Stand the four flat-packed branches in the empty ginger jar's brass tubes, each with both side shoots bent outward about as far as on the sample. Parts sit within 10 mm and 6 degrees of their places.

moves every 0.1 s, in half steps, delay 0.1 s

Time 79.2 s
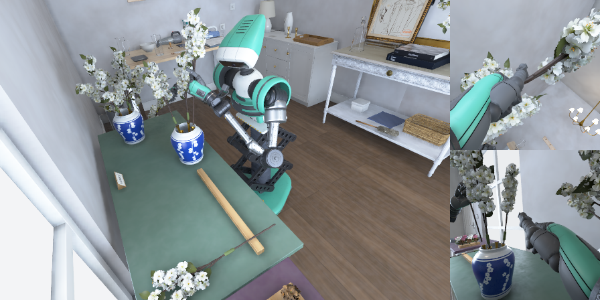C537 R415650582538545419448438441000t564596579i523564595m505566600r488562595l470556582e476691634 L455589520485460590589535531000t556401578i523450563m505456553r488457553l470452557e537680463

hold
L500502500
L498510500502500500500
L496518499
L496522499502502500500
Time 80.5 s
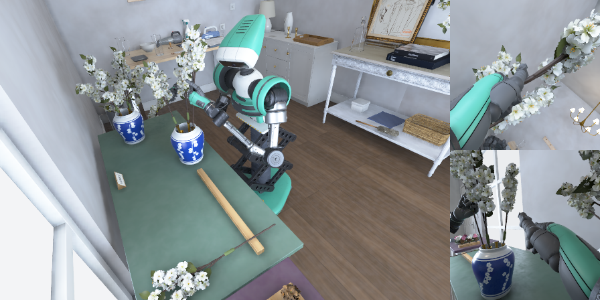C537 R415650582538545419448438441000t564596579i523564595m505566600r488562595l470556582e476691635 L452603520485458590589535531000t556401578i523450563m505456553r488457553l470452557e542691479

L489564504
L487564503
L487562503
L487562503
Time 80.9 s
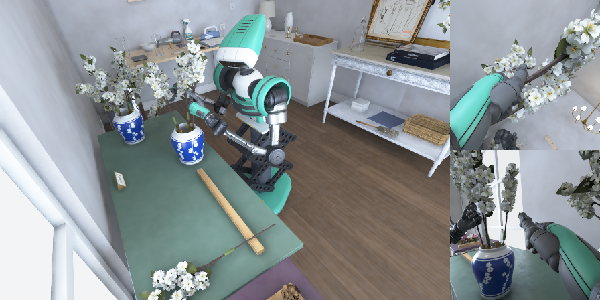C537 R415650582538545419448438441000t564596579i523564595m505566600r488562595l470556582e476691635 L450617521485458590589535531000t556401578i523450563m505456553r488457553l470452557e546696491

L489562504
L489558504500500500500
L491550504
L493530503
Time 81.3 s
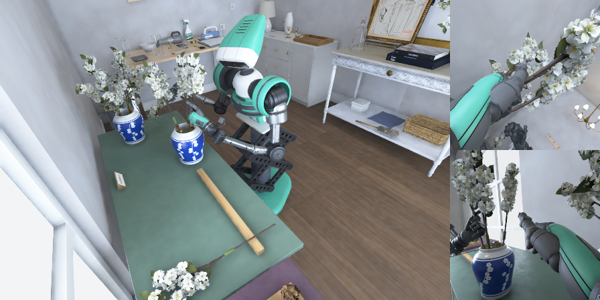C537 R415650582538545419448438441000t564596579i523564595m505566600r488562595l470556582e476691635 L448629521485458589589535531000t556401578i523450563m505456553r488457553l470452557e549698500

L498512500
hold
hold
hold
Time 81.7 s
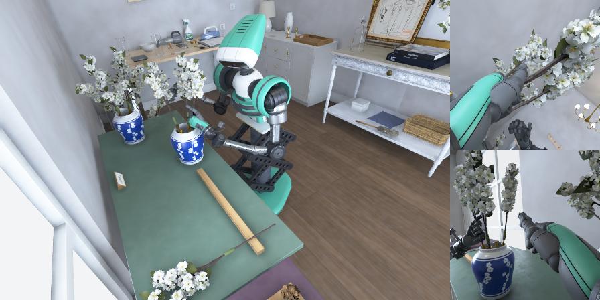C537 R415650582538545419448438441000t564596579i523564595m505566600r488562595l470556582e476691635 L447634522485458589589535531000t556401578i523450563m505456553r488457553l470452557e550698503

Lt502501501i500502508m500502513r500501510l500501507
Lt505502501i500489530m500492539r501492535l500496522
Lt508503502i500472540m500467553r499467550l498481532
Lt506502501i501472531m498462544r501466540l498483524
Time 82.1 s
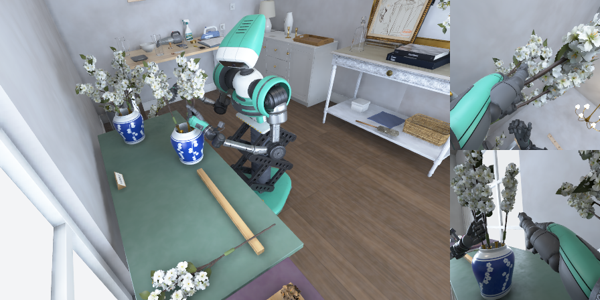C537 R415650582538545419448438441000t564596579i523564595m505566600r488562595l470556582e476691635 L447634521485458590589535531000t559402579i522449582m507457577r486458575l471452571e550698503

Lt504502501m499467522r500471520
Li500490503m500487506r498490505l499493503
Lm500492502r499494501l500495502
Li500496501
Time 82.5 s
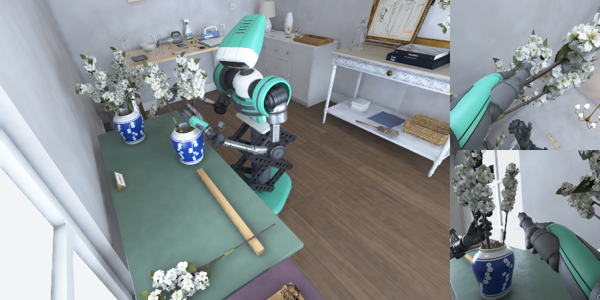C537 R415650582538545419448438441000t564596579i523564595m505566600r488562595l470556582e476691635 L447634521485458590589535531000t564404580i523422604m504420610r487425606l468435590e550698503

L501500496i500508496m500508495r500507495l501506496
L501510476i500513493m500514492r501513492l501510493e505498485
L500520449i500513493m500514492r501513492l501510493e504496478
L502530423i500503498m500503498r500503498l500502498e503496476
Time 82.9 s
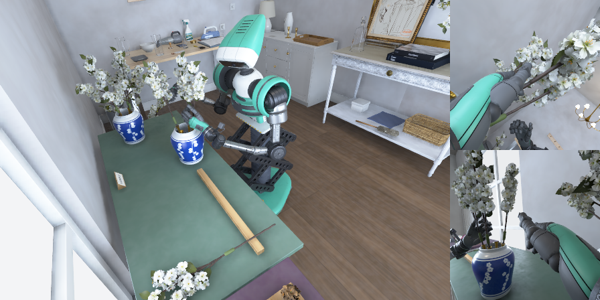C537 R415650582538545419448438441000t564596579i523564595m505566600r488562595l470556582e476691635 L447635518485458590589535531000t564404580i523430599m504428605r487432600l469440586e550698502

L506530409i500502498m500503498r500502498l500502498e501496476
L520522394500498500500t497499500i500503498m500503498r500502498e509494467
L525506387499494496500t495498499m501503498r500503498
L505476389493486484500t494497499i500502498m501503498r500502498l501502498
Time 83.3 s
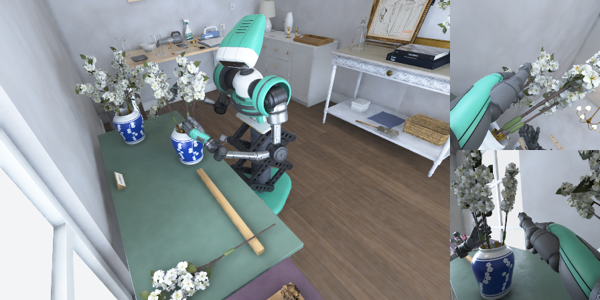C537 R414650582538545419448438441000t564596579i523564595m505566600r488562595l470556582e476691635 L449640499484458589588534532000t563404580i523434597m504433602r488436596l470443583e551697496

L472450396489476473500t503501500i500502498m500501499r500502499l501501499
L447444399487468465500
L437454399485464462500
L436468395484464460500
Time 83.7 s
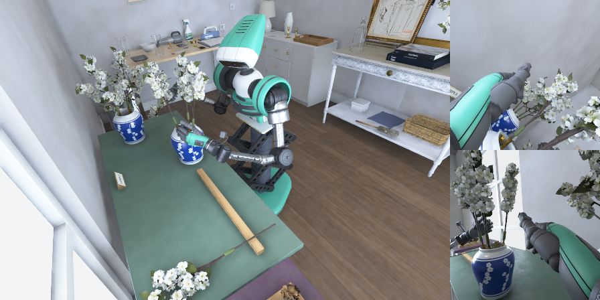C537 R415650582538545419448438441000t564596579i523564595m505566600r488562595l470556582e476691635 L443632477462471588587520545000t563404580i523436595m505434601r488438595l470444582e553691478

L439480389484462460500
L446494385484462460500e523380390
L455504382484460460500e519380410
L466516379484460458500e511396435
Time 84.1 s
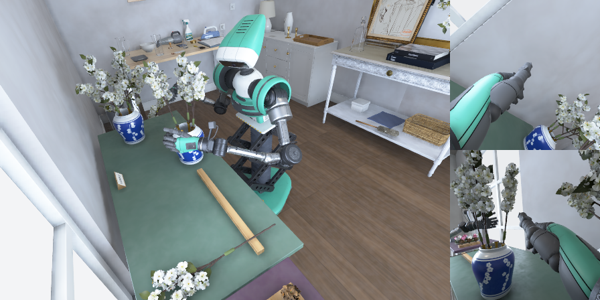C537 R415650582538545419448438441000t564596579i523564595m505566600r488562595l470556582e476691635 L430629454436494576576504564000t564404580i523436595m505434601r488439595l471444582e555671454

L474524376482460458500
L485534376482462459500
L495542376482462459500
L504550380484462460500
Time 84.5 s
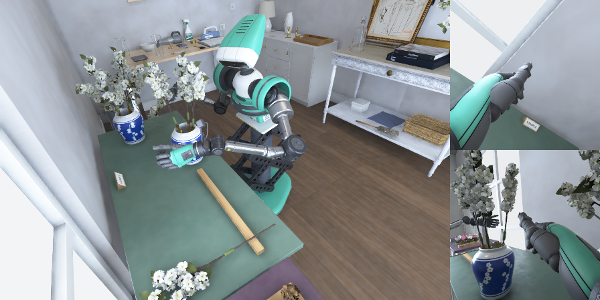C537 R415650582538545419448438441000t564596579i523564595m505566600r488562595l470556582e476691635 L426634428420522556556494582000t564404580i523436595m505434601r488439595l471444582e555654444

L512552382484462460500
L521558388484464460500
L528562392484464460500
L537568397483464462500
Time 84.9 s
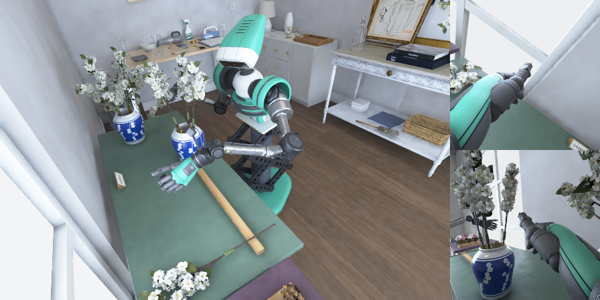C537 R415650582538545419448438441000t564596579i523564595m505566600r488562595l470556582e476691635 L429645403418549531531491595000t564404580i523436595m505434601r488439595l471444582e551649442

L543570401483464462500
L548574406483466462500
L553574411483466462500
L558578416485466462500e486496499
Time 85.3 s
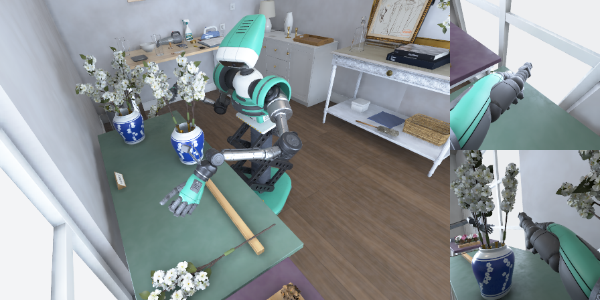C537 R415650582538545419448438441000t564596579i523564595m505566600r488562595l470556582e476691635 L439660382429570506506497600000t564404580i523436595m505434601r488439595l471444582e549648441

L564580419485466462500
L569582424484466460500
L571584431484466460500
L572586437484466460500
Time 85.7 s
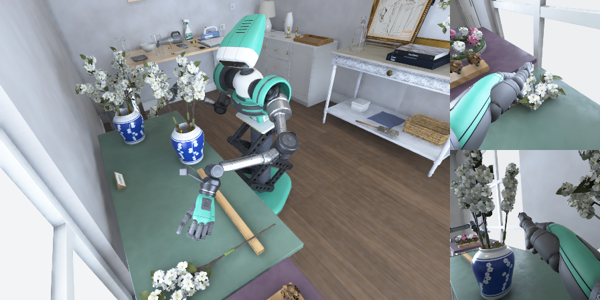C537 R415650582538545419448438441000t564596579i523564595m505566600r488562595l470556582e476691635 L454675364451586484482508598000t564404580i523436595m505434601r488439595l471444582e546648441

L575588444483466462500
L568586455485468464500
L562582466486472469500
L550572476489476473500
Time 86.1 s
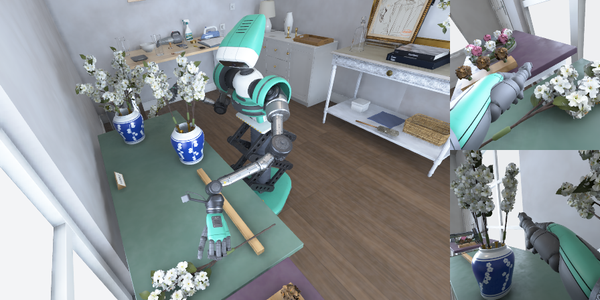C537 R415650582538545419448438441000t564596579i523564595m505566600r488562595l470556582e476691635 L470692352479592467464524590000t564404580i523436595m505434601r488439595l471444582e540651443

L539560481492482478500
L522534490495490487500
hold
hold
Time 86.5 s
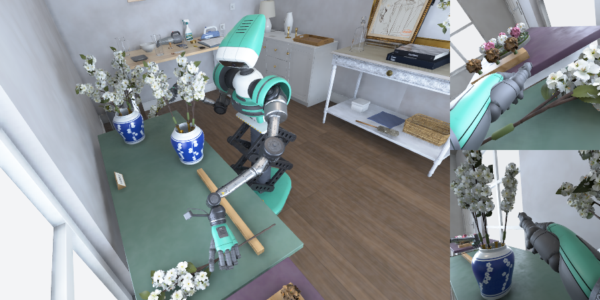C537 R414650582538545419448438441000t564596579i523564595m505566600r488562595l470556582e476691635 L477702349494592461458534585000t564404580i523436595m505434601r488439595l471444582e534654445

L500500502
hold
hold
L498502502
hold
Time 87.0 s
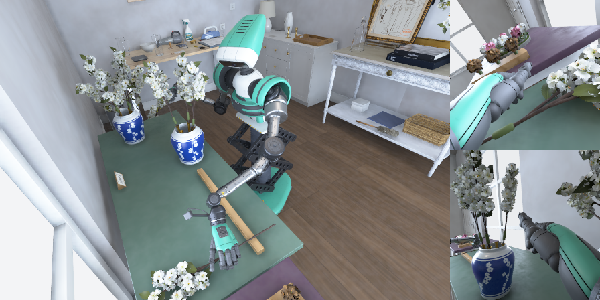C537 R415650582538545419448438441000t564596579i523564595m505566600r488562595l470556582e476691635 L477702349494592460458534584000t564404580i523436595m505434601r488439595l471444582e534654445

hold
hold
L502518500
L502536500500502500500
L500546500
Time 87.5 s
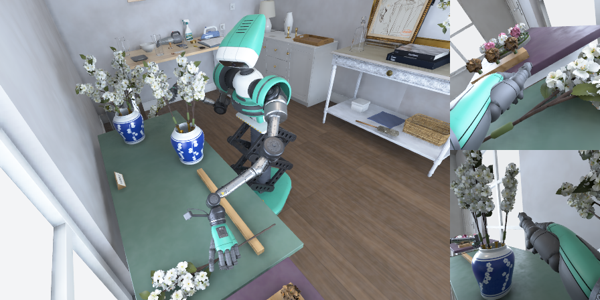C537 R415650582538545419448438441000t564596579i523564595m505566600r488562595l470556582e476691635 L477703349494592460458534584000t564404580i523436595m505434601r488439595l471444582e533655445

L500540498
L500528500
L500518502
L493510515
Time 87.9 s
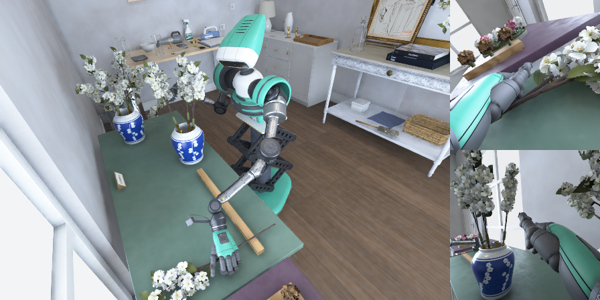C537 R415650582538545419448438441000t564596579i523564595m505566600r488562595l470556582e476691635 L477711349494592461459534585000t564404580i523436595m505434600r488439595l471444582e530657447

L486508528e511502498
L480508537
L478508538
L481508535m501501500r500501501
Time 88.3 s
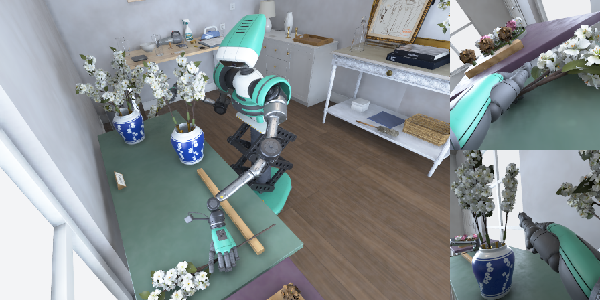C537 R415650582538545419448438441000t564596579i523564595m505566600r488562595l470556582e476691635 L475712353494591460459534585000t564404580i523436595m505433600r488438595l471444582e532657447

L487506526
L493502515
L497500505
hold
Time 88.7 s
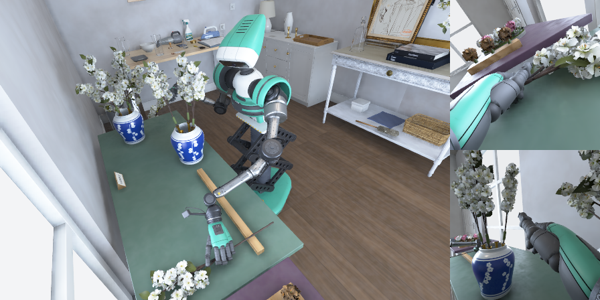C537 R415650582538545419448438441000t564596579i523564595m505566600r488562595l470556582e476691635 L472712358494592460460534585000t564404580i523436595m506434600r488438595l471444582e533658447

Lm499500500
Lr500502501
hold
hold
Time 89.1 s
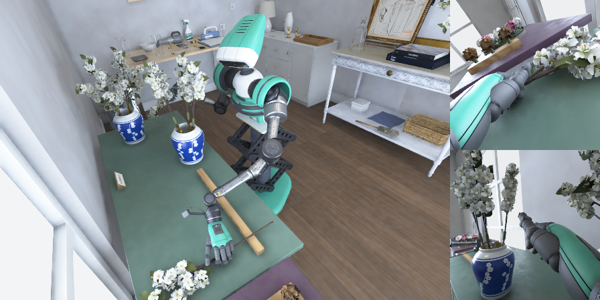C537 R415650582538545419448438441000t564596579i523564595m505566600r488562595l470556582e476691635 L472711358494592460459534585000t564404580i523436595m505434600r488438596l471444582e533658447

L498500502r500501500
L498498502
hold
hold
Lr500500499
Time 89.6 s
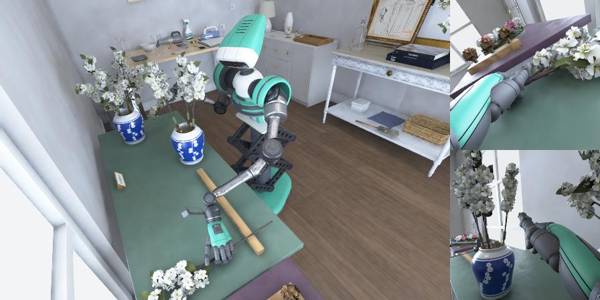C537 R415650582538545419448438441000t564596579i523564595m505566600r488562595l470556582e476691635 L472711358494592461459534585000t564404580i523436595m505434600r488439596l471444582e533658447

hold
hold
Lr500499500
L502498500
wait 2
L500498500
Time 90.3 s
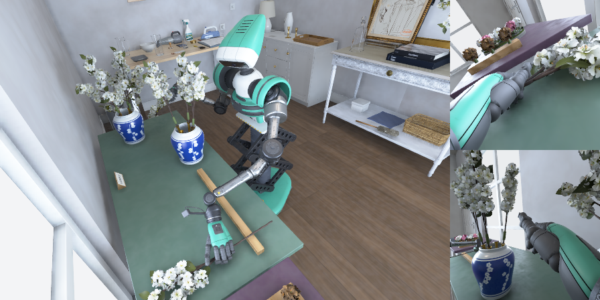C537 R415650582538545419448438441000t564596579i523564595m505566600r488562595l470556582e476691635 L472711358494592461459534585000t564404580i523436595m505434600r488438595l471444582e534658447

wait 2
Li500507490m500508489r500508489l500506491
hold
Li499499501m501508489r501507489l500505491
Lm501507489r501506489l500504491
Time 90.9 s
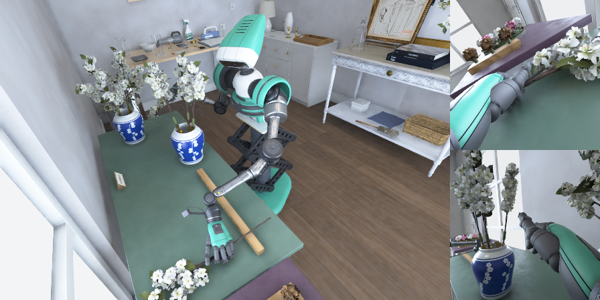C537 R415650582538545419448438441000t564596579i523564595m505566600r488562595l470556582e476691635 L472711358494592461459534585000t564404580i523442586m505441590r487445585l471449574e534658447

Lm500507488r501506489l500504491
Lm500507488r500506488l500500501
Lm500506488r500505488l500498505
Lt499500500i500502498m500499500r499500500l501500500
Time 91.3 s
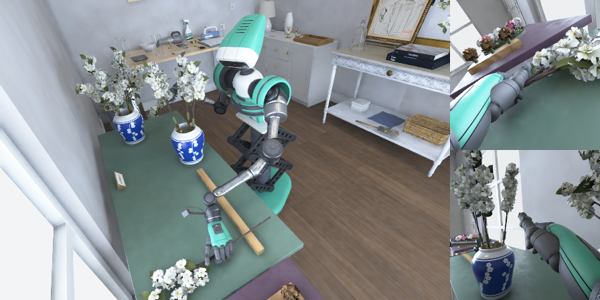C537 R415650582538545419448438441000t564596579i523564595m505566600r488562595l470556582e476691635 L472711358494592460459534585000t564404580i522437594m505449577r488452572l470453568e533658447

Lt498499500m500500499r499500500l500500499
Lt496498499i500503497m500500499r500500499l500500499
Lt494497499i500502497m500500499r500500499l500500499
Lt494497499i500502498m500500499l500500499
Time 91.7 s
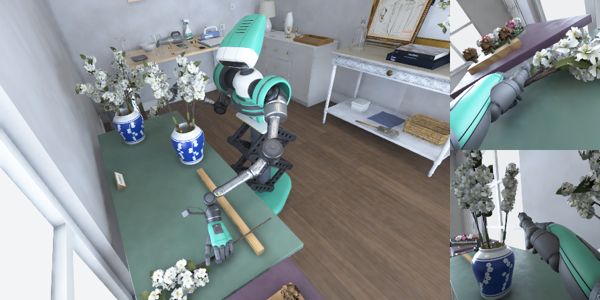C537 R415650582538545419448438441000t564596579i523564595m505566600r488562595l470556582e476691635 L472711358494592460459534585000t562403579i522439591m505450573r488453569l471452569e534658447

L500492500502498502500t495498499m500500499r500500499
L500480500503496507500t496499499i500501499m500501498
L498470500502494509500i500501499
L498468500502492511500t498499500m500500499
